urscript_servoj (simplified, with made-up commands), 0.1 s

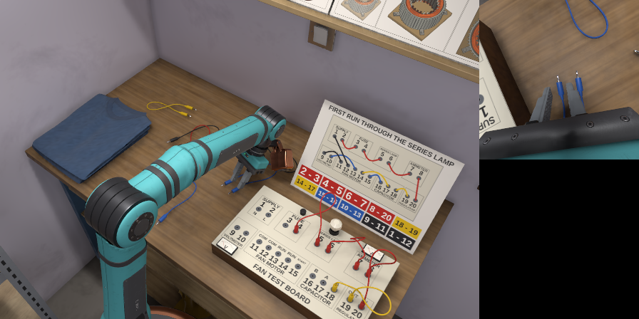R joints 33 7 104 8 99 15, 529 -270 43, -32 38 -87, 76 65 0, 27. Camera -350 -359 1153, 66 6 -75, 9 -100 -1
servoj([0.5823, 0.1144, 1.8076, 0.1457, 1.7196, 0.2676])
rq_move(193)

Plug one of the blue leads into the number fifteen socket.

servoj([0.5822, 0.1231, 1.8351, 0.1447, 1.6832, 0.2624])
